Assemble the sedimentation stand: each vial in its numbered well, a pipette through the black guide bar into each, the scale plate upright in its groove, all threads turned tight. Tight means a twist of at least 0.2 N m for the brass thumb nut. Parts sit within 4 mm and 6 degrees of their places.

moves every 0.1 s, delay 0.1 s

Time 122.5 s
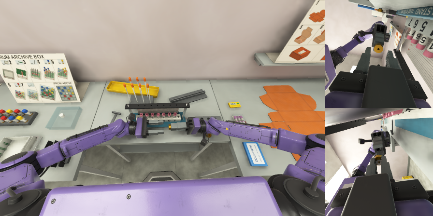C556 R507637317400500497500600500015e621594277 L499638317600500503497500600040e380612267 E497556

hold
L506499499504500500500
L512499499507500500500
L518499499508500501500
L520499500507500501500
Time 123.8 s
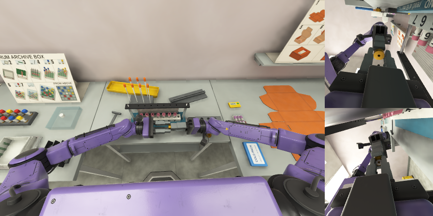C556 R507637317400500497500600500015e621594277 L507637317600500503497490599025e385615270 E497556

hold
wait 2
R501500500500500500515 L500500500500501500490
hold
hold
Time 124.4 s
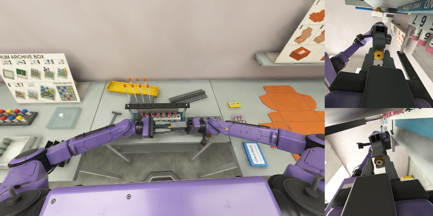C556 R507637317400500497500600500030e621594277 L507637317600500502498490600025e385615271 E497556

L500499500500500500500
R503500500501500500511 L497499500500500501500
R509500500502500499500 L490499499501500502500
R516501500505500496500 L482496499503500507500
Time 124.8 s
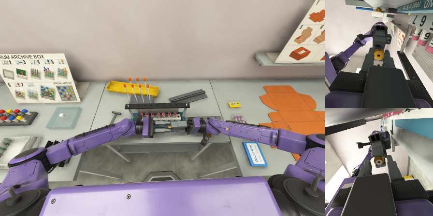C556 R508638317400500497500600501041e621593276 L506637317600501502498490600025e384614271 E497556

R522502500510500490500 L474490499505500513500
R525503499514499486500 L471484500508501519500e473453500
R525503499517498483500 L471480501509501522500e474445503
R524503499518497482500 L474478501510502524500e479442505
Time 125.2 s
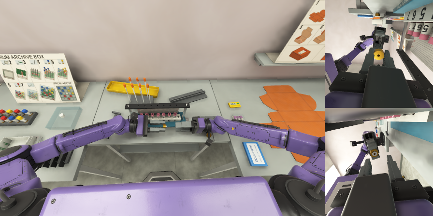C556 R515639317401512497512598513041e624588272 L498634317599517502501483599025e377602270 E497556

R522503499519496482500 L476479501510503524500e483443505
R522504500519495482500 L478479501510504525500e488445505
R520504499519494481500 L479481501509504525500e492451504
R520505499519494481500 L479481501509505525500
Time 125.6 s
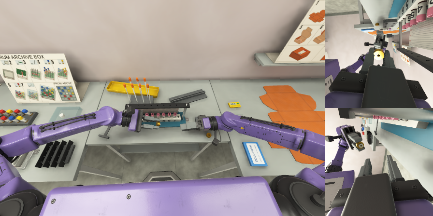C556 R522640316405532497529590533041e627583267 L491627317591541502510474596025e372585272 E497556

R519505499518493481500 L479482501508505525500
R519505499517492481500 L479482502508506525500
R519505500517491481500 L479483503508506525500
R519505500516490481500 L479483504508507525500
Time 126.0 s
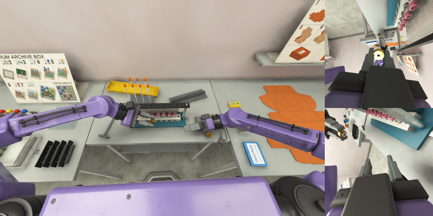C556 R528641316414550498542575552041e629579262 L485622317577563501523470593025e372573273 E497556

R519506500516489481500 L478483505507507525500
R519506500515488481500 L477483506507508525500e510474511
R519506499515488481500 L477484508506509525500e511476513
R519506499514487481500 L476484510505509525500
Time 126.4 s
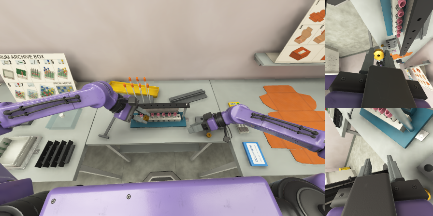C556 R534643316426567498548556568041e629578260 L478617319558581501538472588025e374565276 E497556

R519505500514486481500 L476484511505510525500
R519506500513485481500 L475484514504510525500
R520506500512485481500 L475484516503510525500
R520506499511485481500 L474485519502510525500
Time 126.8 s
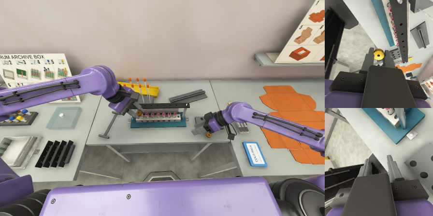C556 R540645316441580498545535582041e629577260 L470612322535594501553480582025e378557280 E497556

R520506499510484481500 L473485523502511525500e523476517
R520506499510484481500 L471485527502511524500
R521506500509483481500 L469486533501510522500
R521506500508483481500 L470490534500508518500
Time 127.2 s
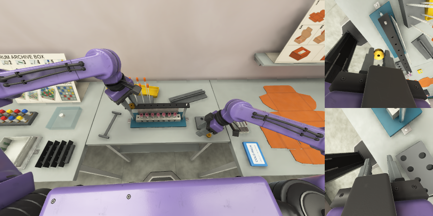C556 R546646315458591499536518592041e629577261 L461608330510600500566494575025e385550285 E497556

R522506500507482481500 L474497533
R522507499506482481500 L480505525e505504507
R523507499505482481500 L488512516e500509505
R524508499504482481500 L494513507
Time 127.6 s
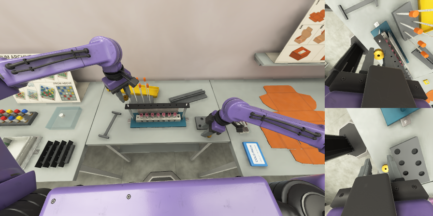C556 R552649315477597499520505598041e628576264 L454608339500600499569501572025e388549288 E497556

R526509499503481481500
R525512499502483483500 L500505500
R522514500502486486500 L500502500
R515514500501491491500e498506503
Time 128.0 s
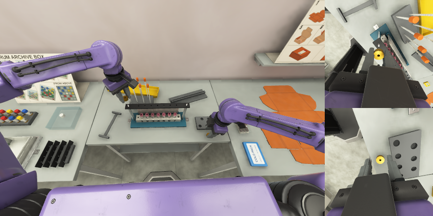C556 R560652315495600500502500600041e628577267 L454610339500600499569500572025e388550288 E497556

R509511500
hold
hold
hold
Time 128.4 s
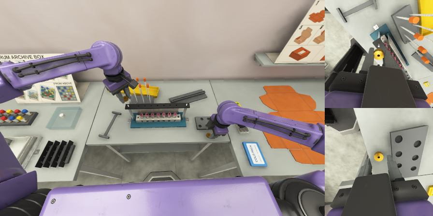C556 R562655315499600500497500600041e628578267 L454611340500600499569500572025e388550288 E497556

hold
hold
R499502499500494500500
R499504499500488499500
R499508499500485499500
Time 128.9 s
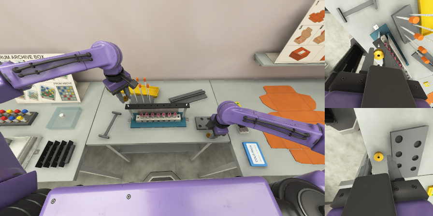C556 R562655315500600500493500600041e628578267 L454611340500600499569500572025e388550288 E497556

R499513500500486500500
R499518500500490500500
R499521500
R500517500
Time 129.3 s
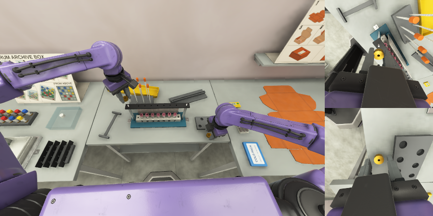C556 R562659315500600500481500598041e627579268 L454611340500600499569500572025e388550288 E497556

R500511500
hold
R500502499500500500477
hold
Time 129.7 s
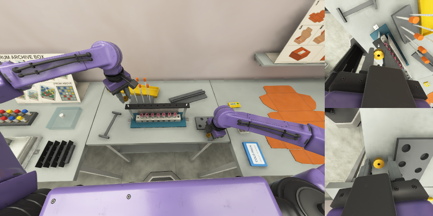C556 R562663315500600500480500598027e627580269 L454611340500600499569500572025e388550288 E497556

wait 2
R500500500
hold
R500499500500500500490
R500494500500498500500
R500487500500495500500
R497476502500484500500
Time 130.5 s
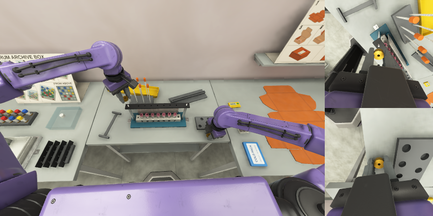C556 R562662315500600500479500598025e627580269 L454611339500600499569500572025e388550288 E497556

R493466505500471500500
R486457510500461500500
R480451515500456500500
R474449519500455500500
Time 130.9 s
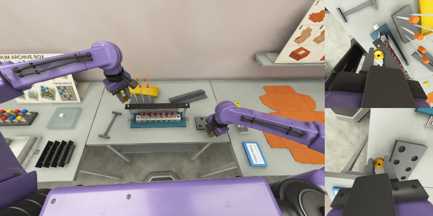C556 R560654317500600500457500590025e627578270 L454611340500600499569500572025e388550288 E497556

R470449522500455500500e485492532
R469450524500455500500
R468451524500454500500
R468452524500454500500
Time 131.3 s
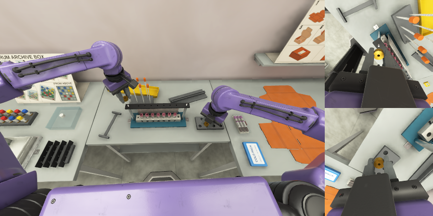C556 R551636324500600500417500555025e621574281 L454611339500600499569500572025e388550288 E497556

R468453523500454500500
R468453523500454500500
R468453523500453500500e472487533
R468454524500454500500
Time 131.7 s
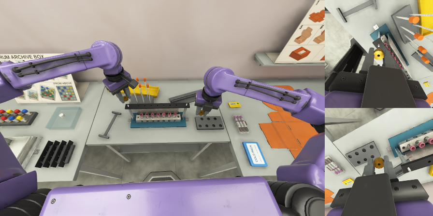C556 R541622331500600500400500509025e613569292 L454611340500600499569500572025e388550288 E497556

R469456524500456500500
R471464522500456501500
R474475519501456501500
R481491514501457501500e481507516
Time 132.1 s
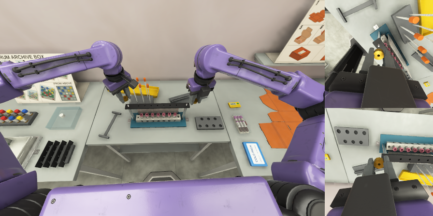C556 R533610337500600500405500468025e606566299 L454611339500600499569500572025e388550288 E497556

R487503509501461500500e487517512
R494511505500472500500e493517507
R498512502500484500500
R499510500500493500500
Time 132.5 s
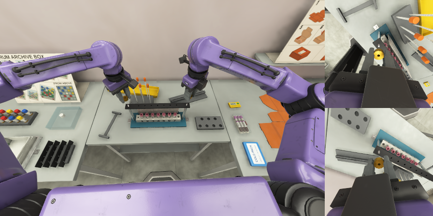C556 R528609341500600500429500430025e601570303 L454611340500600499569500572025e388550288 E497556

hold
hold
R500500500
hold
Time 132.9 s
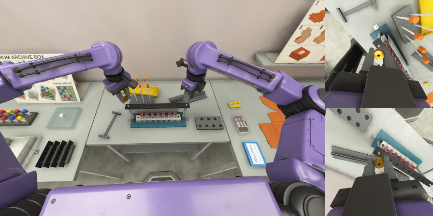C556 R528611341500600500431500427025e601571304 L454611340500600499569500572025e388551288 E497556

hold
R501506500 L501506499
R501513500 L501513499
R501521499 L501522499
R501525499 L501526499e499513504
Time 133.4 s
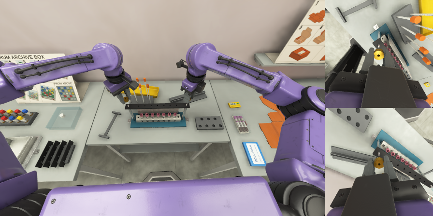C556 R528614341500600500431500427025e601573303 L454614339500600499569500572025e388551289 E497556

R500525500 L501525499
R500521500 L500521499
R500514500 L500515500
R500509499
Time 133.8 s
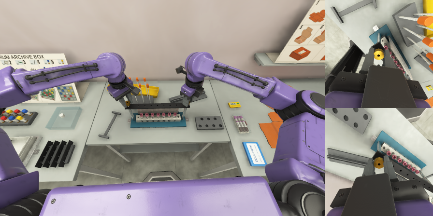C556 R528620341500600500431500427025e602576303 L454620339500600499569500572025e388555290 E497556

L500505500
hold
L500501500500500500500
hold
hold
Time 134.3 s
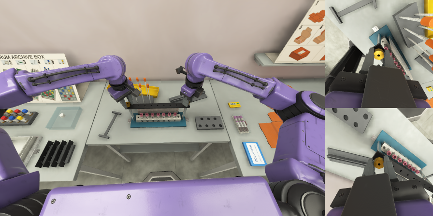C556 R528620342500600501431501427025e602576303 L454622339500600500569500572025e388555290 E497556

hold
R500503499
R500498499
R500492499
R500486500
R500481500e499492501
R500480500
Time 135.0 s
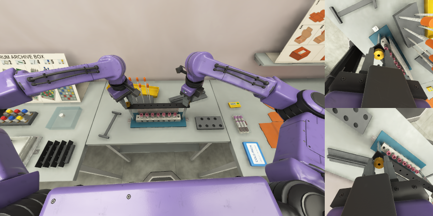C556 R528618341500600500431500427025e602574303 L454621339500600500569500572025e387555290 E497556

R500482500
R500485500
R500490500
hold
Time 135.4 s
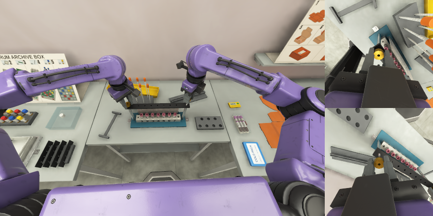C556 R528613341500600500431500427025e601572303 L454622339500600500569500572025e388555290 E497556

hold
hold
R500499500
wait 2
R499506500
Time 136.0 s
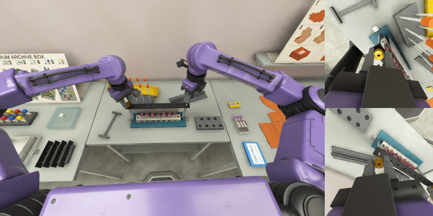C556 R528612341500600500431500427025e601571303 L454622339500600500569500572025e388555290 E497556

R499513500
R499520499
R500524499
R500523499
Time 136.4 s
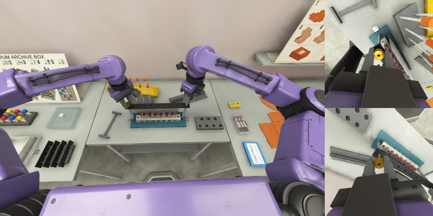C556 R528617341500600500431500427025e601574303 L454622339500600500569500572025e388555290 E497556

R500519500
R500514500
R500508500e501508499
hold
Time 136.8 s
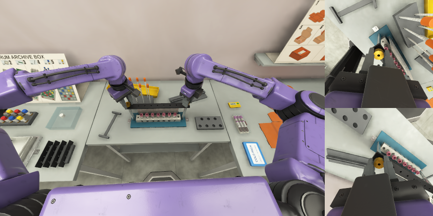C556 R528622341500600500431500427025e602576303 L454622339500600500569500572025e388555290 E497556

hold
hold
hold
R500500500500512500500 L500501500500513500500
R500500500500525500500 L500501500500527500500e498509501
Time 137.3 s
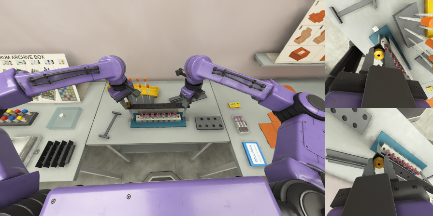C556 R528623341500600500431500427025e602578303 L454622339500600500569500572025e387555290 E497556

R500500500500544500500 L500501500500546500500
R500500500500557500500e501486500 L501501500500561500500e496519502
R500500500500567500500 L501501500500571500500
R500500500500571500500e501484499 L501501500500576500500e496522502
